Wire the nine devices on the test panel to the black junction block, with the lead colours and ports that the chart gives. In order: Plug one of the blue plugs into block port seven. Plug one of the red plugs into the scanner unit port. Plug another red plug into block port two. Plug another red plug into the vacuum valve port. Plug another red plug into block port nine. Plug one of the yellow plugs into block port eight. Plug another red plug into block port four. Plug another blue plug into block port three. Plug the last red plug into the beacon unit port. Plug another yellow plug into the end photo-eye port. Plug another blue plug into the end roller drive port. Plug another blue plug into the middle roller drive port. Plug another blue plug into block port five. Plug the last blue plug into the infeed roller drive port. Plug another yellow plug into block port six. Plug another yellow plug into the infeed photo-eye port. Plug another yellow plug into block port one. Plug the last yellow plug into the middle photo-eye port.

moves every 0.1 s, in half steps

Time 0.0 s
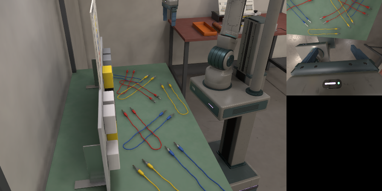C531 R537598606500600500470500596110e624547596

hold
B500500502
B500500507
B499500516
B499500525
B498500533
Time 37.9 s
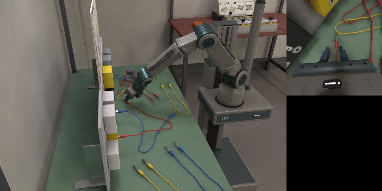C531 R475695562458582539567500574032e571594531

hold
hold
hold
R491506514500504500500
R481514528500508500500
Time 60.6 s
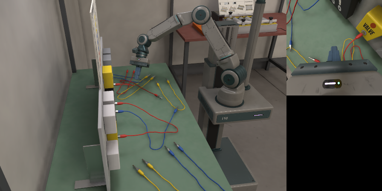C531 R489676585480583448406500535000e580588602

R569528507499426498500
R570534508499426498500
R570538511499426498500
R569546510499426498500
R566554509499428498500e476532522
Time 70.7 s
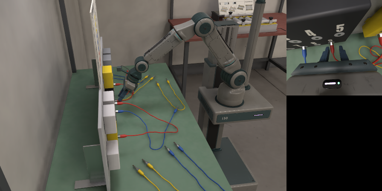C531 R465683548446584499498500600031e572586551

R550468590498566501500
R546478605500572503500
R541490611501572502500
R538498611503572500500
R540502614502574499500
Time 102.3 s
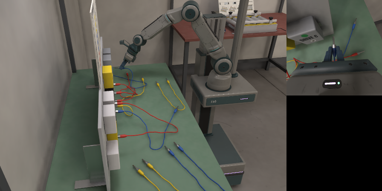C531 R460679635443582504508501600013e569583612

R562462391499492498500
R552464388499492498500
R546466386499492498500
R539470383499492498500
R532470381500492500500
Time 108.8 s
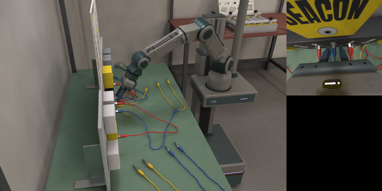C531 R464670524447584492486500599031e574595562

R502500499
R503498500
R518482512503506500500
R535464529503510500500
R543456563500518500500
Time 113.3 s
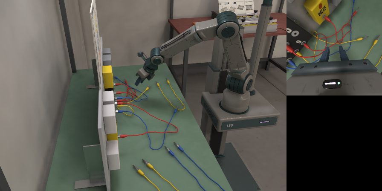C531 R491671566457583535563500578031e591580523

R501502504500502500468
R506512525500514500500
R511526549500530500500
R516542567500550500500
R521550576501566502500
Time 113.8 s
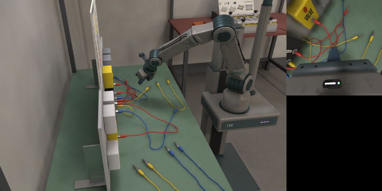C531 R493674573463583541574500568000e585584519

R525548578503572500500
R526542577503574500500
R526544580503574500500
R525550576503568500500
R519554558500548500500
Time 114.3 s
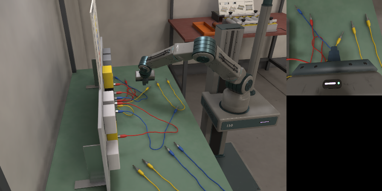C531 R500689595499582557600500503000e564604511

R513548538500526500500
R506530518500510500500
hold
R502500499500500500500
hold
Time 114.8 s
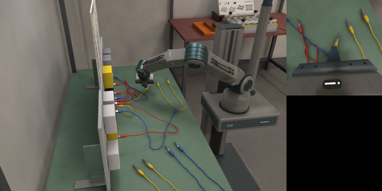C531 R502696600506582557600500490000e558610513

R500498500500500500532
hold
hold
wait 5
R499500498
hold
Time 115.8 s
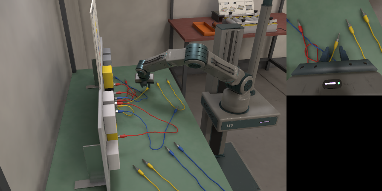C531 R502695600506582557600500490032e558610513

hold
R502500499
hold
R498498501
R491484511500494500500
R480470524500488500500
R457466546501482502500
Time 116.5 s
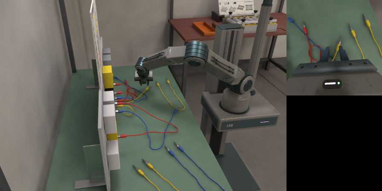C531 R499691603502582557600500496032e559608515

R434474565503476500500
R418482574502474499500
R413486570500476500500
R411492564500476503500
R412500556500478503500
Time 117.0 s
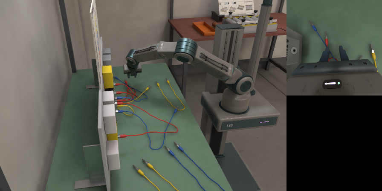C531 R477688622490582557598500518032e550611533

R430510543500484500500
R453516527500488500500
R477512512
hold
hold
hold
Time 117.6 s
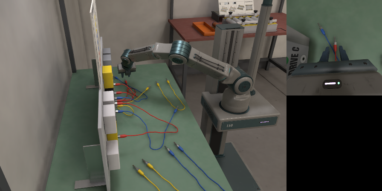C531 R469690627486582556597500525032e545617542

hold
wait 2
R498516514500502500494
R496534525500506500500
R497550530
R498552521500504500500
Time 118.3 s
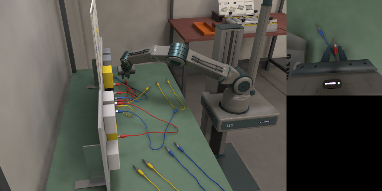C531 R468695630488582556598500522026e542622545

R499542513
R500532507
R500520503
R500514500
R500514500500500500500
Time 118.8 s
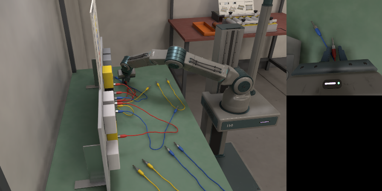C531 R468703633488582556598500521026e540626547

R500514500500500500474
hold
hold
hold
hold
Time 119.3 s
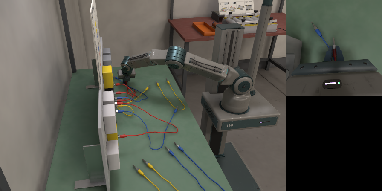C531 R468703633486581557598501521013e540625546

hold
hold
hold
R507490485498492494500
R510464466498482494500
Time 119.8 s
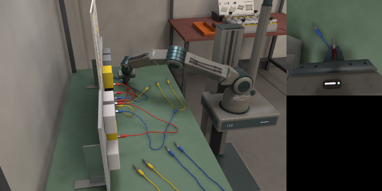C531 R468703633486581557598501522013e541624546

R510436436500468497500
R514424411499460498500
R516426395499456498500
R514430389499456498500
R514434386498456501500
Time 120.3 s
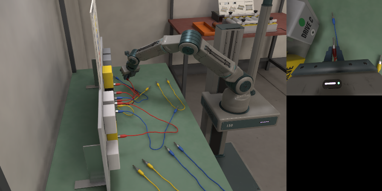C531 R471684609469582548583499555013e557601536

R514436386498456501500
R514438386499456498500
R511440386499456498500
R510440384497456500500
R509440383498454501500
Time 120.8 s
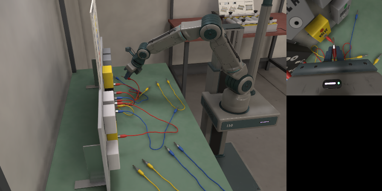C531 R474670582454582533558499581013e579584533

R508440381498454501500
R508440381499456498500
R506440382499456498500
R502442383498454501500
R498444381498454501500
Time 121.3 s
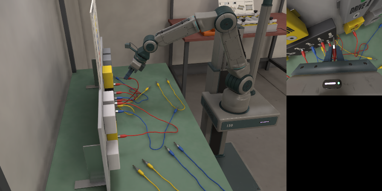C531 R475652547444582509516500599013e592576536

R494448386499456498500
R488462408499464498500
R483480436497474500500
R488494467498486501500
R495498489500494500500
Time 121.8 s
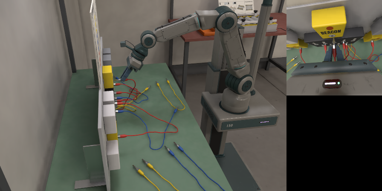C531 R472644527444583492488501599013e592576536

hold
hold
hold
hold
hold
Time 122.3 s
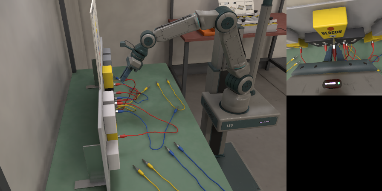C531 R472644526444583492487501599013e591576537

hold
hold
hold
R502500499
R504498499
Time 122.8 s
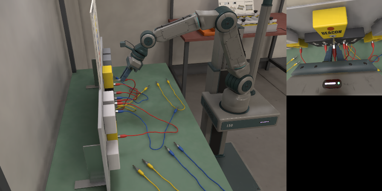C531 R472644526444583492487501599013e591576536

R509496499503500500500
R509494499
R500496497
R493500500
R487502499
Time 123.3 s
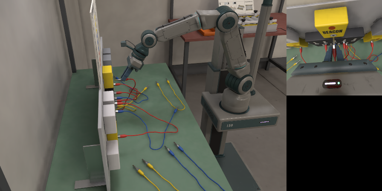C531 R472643526444583493487500599013e592576536

R489498498
R489498498
R489500498
R489500498
R503500500
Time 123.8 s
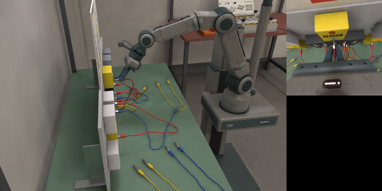C531 R469643525444583493487500599013e589578535

hold
hold
hold
hold
hold
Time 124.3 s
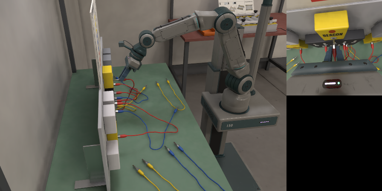C531 R470643525444583493487500599013e590577536

hold
hold
R497500500
R494500499
hold
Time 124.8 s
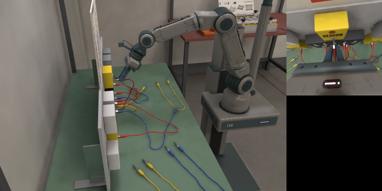C531 R470643525444583493487500599013e590577535

hold
hold
hold
R492500499
R480500497
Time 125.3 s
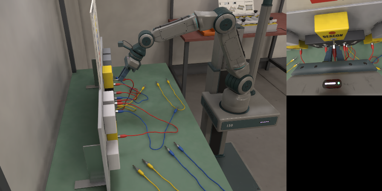C531 R469643525444583493487500599013e589578535

R473500497
R468500496
R468500496
R465500496
R473502497
